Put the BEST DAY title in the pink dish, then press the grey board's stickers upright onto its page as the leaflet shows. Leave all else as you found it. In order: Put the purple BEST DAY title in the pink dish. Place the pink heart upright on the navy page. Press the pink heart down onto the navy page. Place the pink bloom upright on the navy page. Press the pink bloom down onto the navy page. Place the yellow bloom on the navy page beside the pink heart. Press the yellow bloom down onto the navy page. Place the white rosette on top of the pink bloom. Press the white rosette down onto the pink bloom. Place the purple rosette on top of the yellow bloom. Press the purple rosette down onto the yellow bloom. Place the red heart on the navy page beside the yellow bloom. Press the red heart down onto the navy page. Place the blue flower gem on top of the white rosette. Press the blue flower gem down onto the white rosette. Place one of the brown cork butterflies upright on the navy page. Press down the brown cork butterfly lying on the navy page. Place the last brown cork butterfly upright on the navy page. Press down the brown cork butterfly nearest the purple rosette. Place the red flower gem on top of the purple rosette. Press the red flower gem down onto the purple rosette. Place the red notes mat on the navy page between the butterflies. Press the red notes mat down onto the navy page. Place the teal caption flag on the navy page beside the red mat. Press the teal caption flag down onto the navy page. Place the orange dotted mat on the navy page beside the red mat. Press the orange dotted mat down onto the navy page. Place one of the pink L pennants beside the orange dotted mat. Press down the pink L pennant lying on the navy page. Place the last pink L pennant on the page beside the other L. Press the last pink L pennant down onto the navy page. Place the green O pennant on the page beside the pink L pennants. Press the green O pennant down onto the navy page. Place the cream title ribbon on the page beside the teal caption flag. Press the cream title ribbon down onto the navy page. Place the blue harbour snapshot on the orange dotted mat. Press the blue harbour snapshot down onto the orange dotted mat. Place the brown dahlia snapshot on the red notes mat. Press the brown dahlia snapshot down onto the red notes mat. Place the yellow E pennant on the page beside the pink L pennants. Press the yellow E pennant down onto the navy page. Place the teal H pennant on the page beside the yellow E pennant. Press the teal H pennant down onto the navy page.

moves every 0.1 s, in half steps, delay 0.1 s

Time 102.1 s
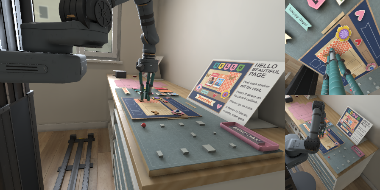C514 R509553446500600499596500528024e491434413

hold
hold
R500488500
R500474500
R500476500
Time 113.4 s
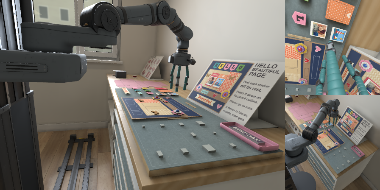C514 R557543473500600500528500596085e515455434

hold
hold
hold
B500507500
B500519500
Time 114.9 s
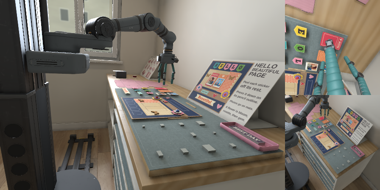C514 R543543525501600499527500596091e501455487

B500512500
hold
hold
hold
hold
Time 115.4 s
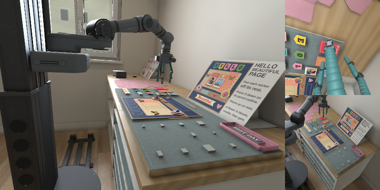C514 R542543528501600500527500596091e500455490

hold
hold
hold
R500502500500522500500
R500504500500546500500
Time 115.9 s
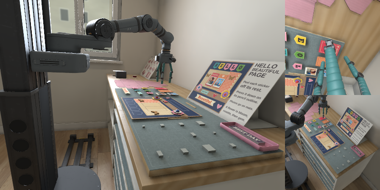C514 R542543529501600500534500594091e500455490

R500504500500570500500
R500504500500588500500
R500504500500598500500
R500506500500600500500
R500506500500600500500
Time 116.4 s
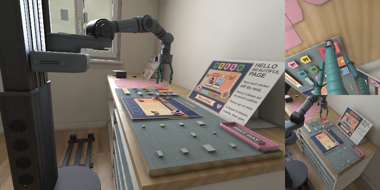C514 R542544529500600499588500548091e500456491

R500506500500600500500
R500506500500598500500e502508498
R500506500500598500500
R500506500500598500500
R500506500500600500500
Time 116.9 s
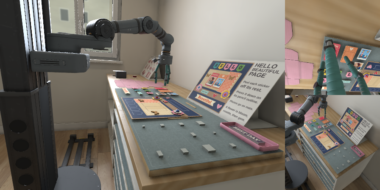C514 R542546529499600499586500448091e500457491

R500506500500600500500
R500506500502598498500
R500504500500598498500e500504496
R500502500500598500500
R500504500500600500500
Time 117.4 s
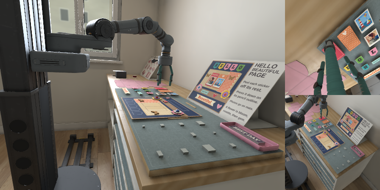C514 R542547529500600500508500400091e501458491

R500504500500600500500
R500504500500598498500
R500504500500598498500
R500502502502600500500
R500500502502596500500e501504496
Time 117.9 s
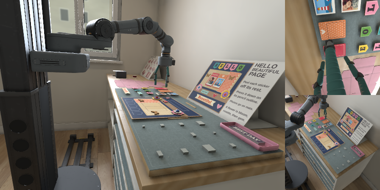C514 R542548529500600500423500436091e501458490

R500500500500578500500
R500502500500556500500
R500502500500530500500
hold
hold
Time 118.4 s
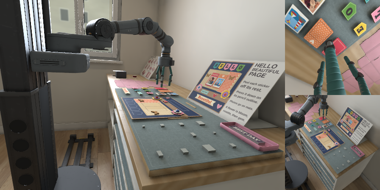C514 R542548529500600501403500476091e501459490

R500512498500498500489
R498522496498496500500
R498522496
R500516500
R500510500
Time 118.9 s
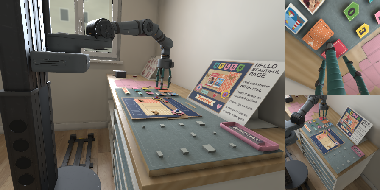C514 R542553529500600500403500474080e501461491

R500506500
hold
hold
R500500500500500500486
hold
hold
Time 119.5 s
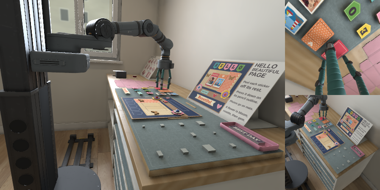C514 R542553529500600500403500474079e501461491

hold
hold
hold
hold
R500500500500500500495
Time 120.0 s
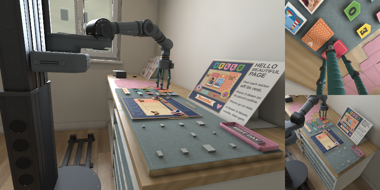C514 R542553529500600500403500474070e501461491

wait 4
R500488502
R500474498500496500500
R498460486500480500500
R494456468500462500500
R485468427500438502500
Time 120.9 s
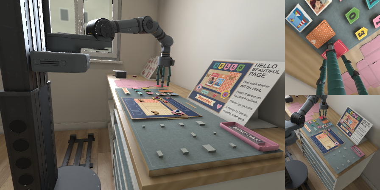C514 R541546526501600500409501460070e500454487

R478486390500418502500
R476496370500410502500
R473498366498410502500
R471500369498410502500e486458403
R472500371499408504500e484464403
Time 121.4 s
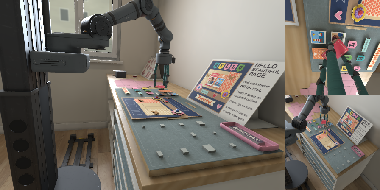C514 R535544496502600500460501408070e497440466

R473500368499408504500
R475500368498410502500
R475500368498410502500
R473500368498410502500
R473500368498410502500
